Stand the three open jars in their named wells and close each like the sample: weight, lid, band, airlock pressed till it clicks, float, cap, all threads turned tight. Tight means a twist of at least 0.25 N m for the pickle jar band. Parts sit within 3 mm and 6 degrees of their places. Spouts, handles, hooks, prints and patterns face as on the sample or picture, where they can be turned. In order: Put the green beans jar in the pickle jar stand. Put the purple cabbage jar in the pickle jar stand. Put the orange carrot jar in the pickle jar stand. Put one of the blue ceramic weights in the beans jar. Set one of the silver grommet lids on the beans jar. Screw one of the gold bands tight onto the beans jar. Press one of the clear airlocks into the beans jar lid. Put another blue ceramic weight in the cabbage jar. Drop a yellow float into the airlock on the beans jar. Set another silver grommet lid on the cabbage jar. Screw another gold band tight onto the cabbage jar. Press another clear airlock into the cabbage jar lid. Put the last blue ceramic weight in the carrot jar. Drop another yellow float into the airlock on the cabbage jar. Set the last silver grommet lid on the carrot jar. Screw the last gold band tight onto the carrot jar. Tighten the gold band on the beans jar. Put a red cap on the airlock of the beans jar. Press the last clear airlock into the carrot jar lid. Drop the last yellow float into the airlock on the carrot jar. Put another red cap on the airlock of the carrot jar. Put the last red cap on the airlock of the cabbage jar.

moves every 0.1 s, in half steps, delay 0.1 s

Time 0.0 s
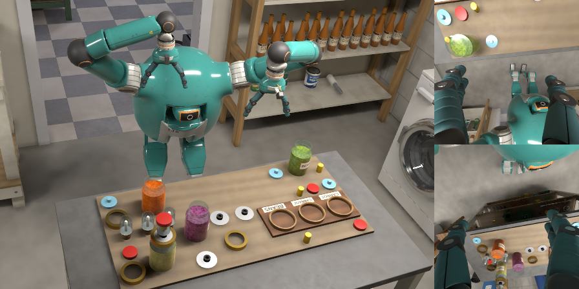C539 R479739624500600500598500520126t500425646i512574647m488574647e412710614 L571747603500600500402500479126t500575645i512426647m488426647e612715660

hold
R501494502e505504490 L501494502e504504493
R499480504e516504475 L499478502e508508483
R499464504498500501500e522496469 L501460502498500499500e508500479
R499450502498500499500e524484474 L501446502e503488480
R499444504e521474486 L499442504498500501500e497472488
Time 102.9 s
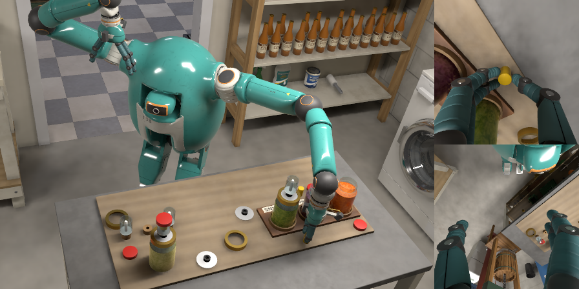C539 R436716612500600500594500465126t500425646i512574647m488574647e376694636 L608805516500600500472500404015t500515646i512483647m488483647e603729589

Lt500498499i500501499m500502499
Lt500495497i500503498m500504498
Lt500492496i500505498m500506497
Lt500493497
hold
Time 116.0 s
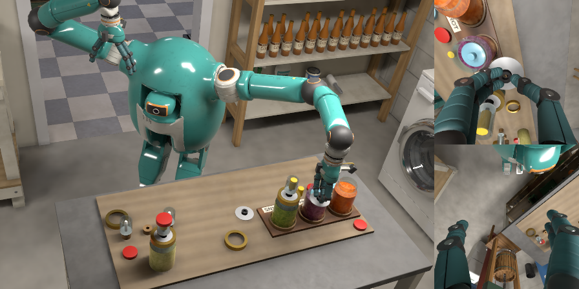C539 R436716612500600500594500465126t500425646i512574647m488574647e376695636 L613769528500600499506499400010t500515645i512486646m488489646e608719601

L515500573502496501500
L507502554e516492554
L504502536500498500500e511500538
L503500518
hold
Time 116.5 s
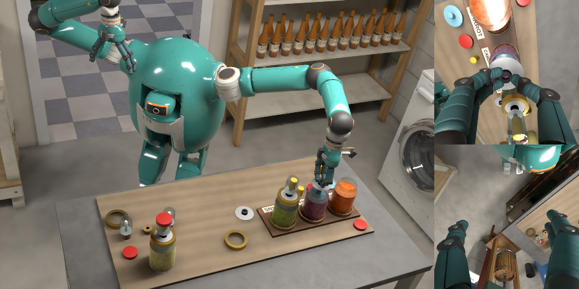C539 R436716612500600500594500465126t500425646i512574647m488574647e376694636 L616769544500600500508500400010t500515645i512486646m488489646e613715619

L499498498501500502500
hold
hold
L502510499
L502518501
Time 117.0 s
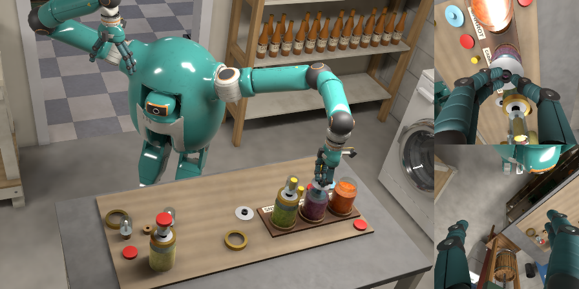C539 R436716612500600500594500465126t500425646i512574647m488574647e376695636 L616769544500600500508500400010t500515645i512486646m488489646e613715619

L502522501
L502520499
L500514500
L500508500
L500504500
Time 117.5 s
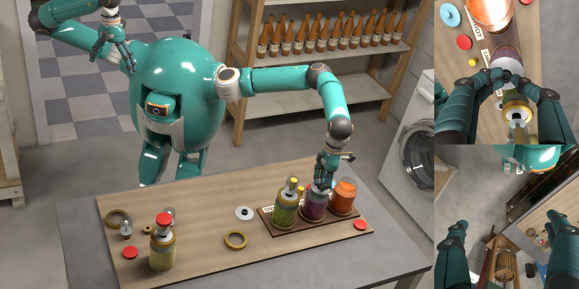C539 R436716612500600500594500465126t500425646i512574647m488574647e376695636 L617774544500600500508500400010t500515645i512486646m488489646e614715619

hold
hold
Lt500492497i500508497m500507497
Lt500497499i500503499m500503499
L500502500t500501500i500499500m500499500
Lt500502500i500498500m500498500
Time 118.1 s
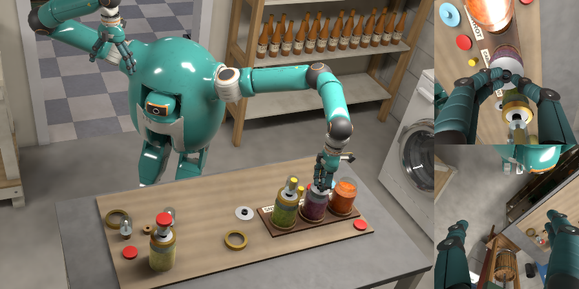C539 R436716612500600500594500465126t500425646i512574647m488574647e376695636 L617774544500600500508500400012t500516645i512486646m488488646e614715619

Lt500503500i500496500m500497500
Lt500504500i500495500m500496500
Lt500513500i500486500m500484500
Lt500524500i500479500m500477500
Lt500534498i500470499m500469499
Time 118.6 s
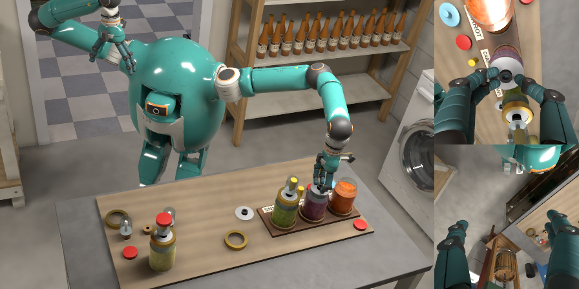C539 R436716612500600500594500465126t500425646i512574647m488574647e376695636 L617774544500600500508500400038t500529645i512473646m488475647e614715619

Lt500531499i500465498m500465498
Lt500516500i500474498m500471497
Lt500504501i500491500m500489500
Li500502501m500501501
Li500505501
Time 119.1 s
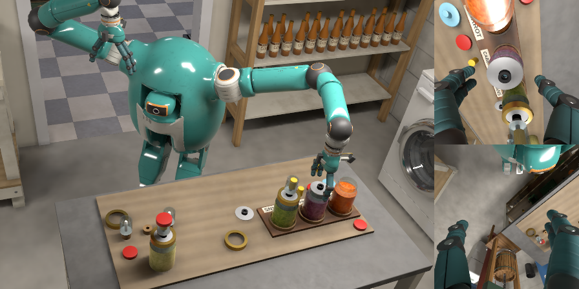C539 R436716612500600500594500465126t500425646i512574647m488574647e376695636 L617774544500600500508500400097t500556645i512442645m488441645e614715619

Lt500499500i500504501m500504501
hold
L500498500
L500490500
L498482499500498500500
L478484490500494500500
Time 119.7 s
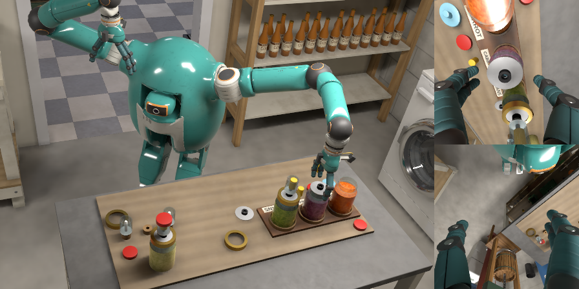C539 R436716612500600500594500465126t500425646i512574647m488574647e376695636 L617773544500600500509500400091t500554645i512447647m488446647e613715619

L456488477500490500500
L432490468500486500500
L416488462500480500500
L403490459500478500500
L397492461500478500500
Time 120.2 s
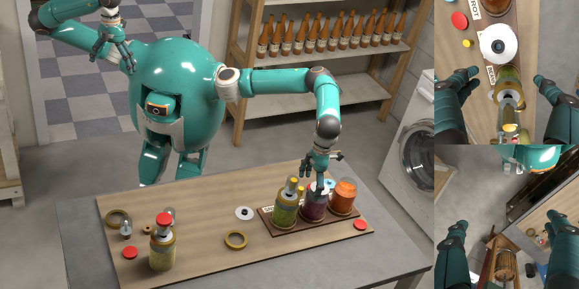C539 R436716612500600500594500465126t500425646i512574647m488574647e376695636 L603770538500600500519500402091t500554645i512447647m488446647e612716612

L394494464500478500500
L391496467500478500500
L389498470500478500500
L390500473500478500500e463506438
L391504475500478500500
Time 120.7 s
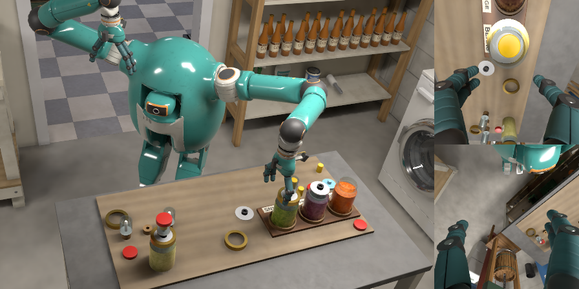C539 R436716612500600500594500465126t500425646i512574647m488574647e376695636 L572769528500600500541500409091t500554645i512447647m488446647e603720593

L389504478500478500500
L390510480500478500500
L388508480500480500500
L389512484501480502500
L390516486501478502500e437506447
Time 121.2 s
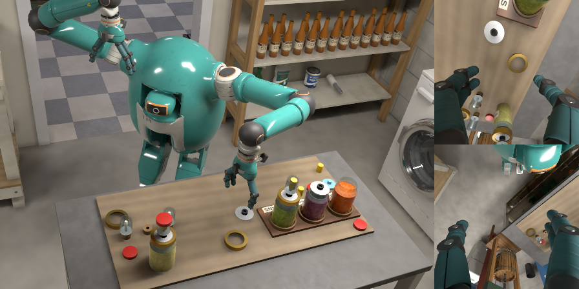C539 R436716612499600500594500465126t500425646i512574647m488574647e376694636 L545770523501600500556500417091t500554645i512447647m488446647e592722579

L390516488500478500500e432502451
L389518491500478500500
L390522492498478501500
L390526494500478500500
L391528496500478500500
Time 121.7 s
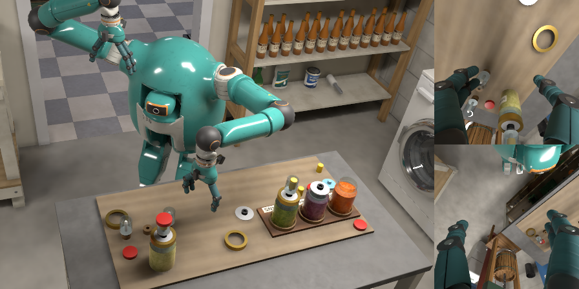C539 R436716612499600500594500465126t500425646i512574647m488574647e376694636 L515775520500600500572500430091t500554645i512447647m488446647e573724566

L391532498500478500500
L392534502498478501500
L393538504498480501500
L396542507500480500500
L396546509501478502500
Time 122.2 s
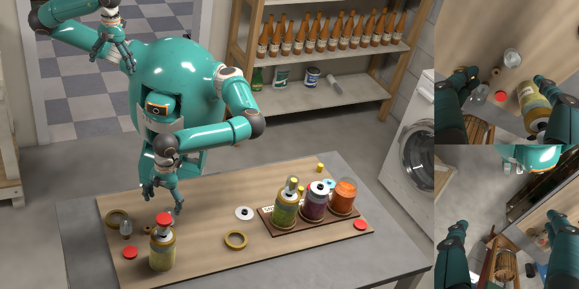C539 R436716612499600500594500465126t500425646i512574647m488574647e376694636 L486784520501600500584499446091t500554645i512447647m488446647e549728558

L399550512499478502500
L404554515498478501500
L419550515500478500500
L435542513500480500500
L455532509498484501500
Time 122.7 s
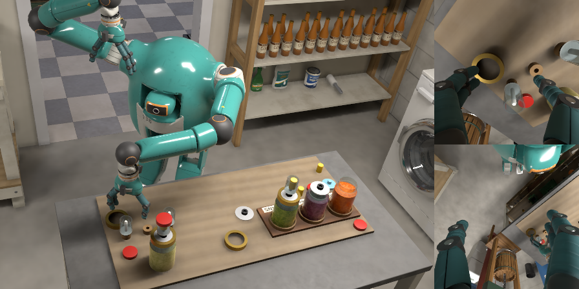C539 R436716612499600500594500465126t500425646i512574647m488574647e376694636 L460797523501600501594500465091t500554645i512447647m488446647e526736558

L469524509498488501500
L485512504
L494504502500498500500
hold
hold
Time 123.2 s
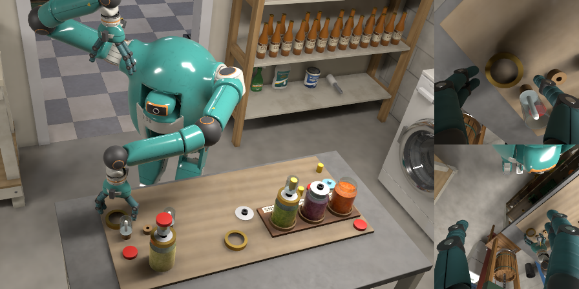C539 R436716612500600500594500465126t500425646i512574647m488574647e376694636 L452802525501600500596499474091t500554645i512447647m488446647e519739559

L498510501501500502500t500498500i500505500m500505500
L496522501
L498530501t500497500i500505500m500505500
L500526500t500497500i500505500m500505500
L500518500t500497500i500505500m500505500
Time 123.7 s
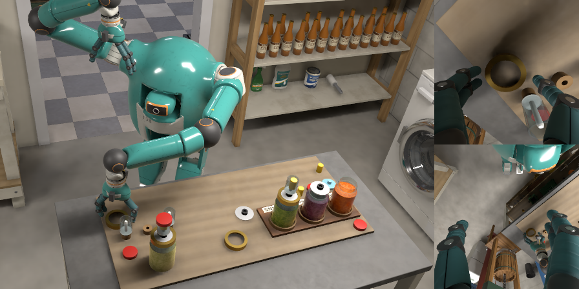C539 R436716612500600500594500465126t500425646i512574647m488574647e376695636 L452807525500600500596500474084t500552645i512452647m488451647e518742559

L500510500t500497500i500505500m500505500
L500506500t500496500i500505500m500505500
Lt500496500i500505500m500505500
Lt500496500i500505500m500505500
Lt500496500i500505500m500505500
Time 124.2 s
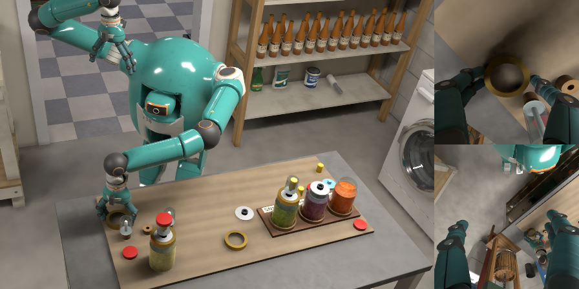C539 R436716612500600500594500465126t500425646i512574647m488574647e376695636 L452809525500600500596500474073t500548645i512458647m488458647e518742559

Lt500501500i500505500m500505500
L500498500t500495500
L500492500t500481498i500513498m500513498
L501482504t500467494i500521496m500521496
L509474516500496500500t500465492i500525494m500525494
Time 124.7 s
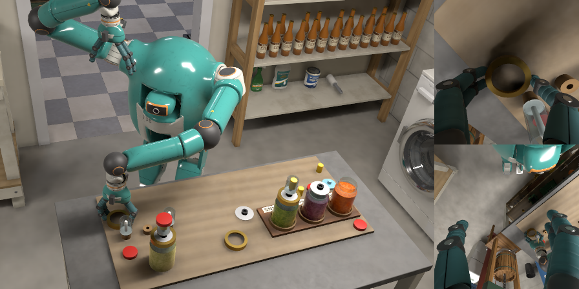C539 R436716612500600500594500465126t500425646i512574647m488574647e376695636 L452807526500600500596500474066t500544645i512461647m488462647e519741559

L523468531500490500500t500464491i500528493m500527493
L544462537500486500500m500528493
L563454538500482500500
L579450535500480500500e593458496
L589450533500480500500
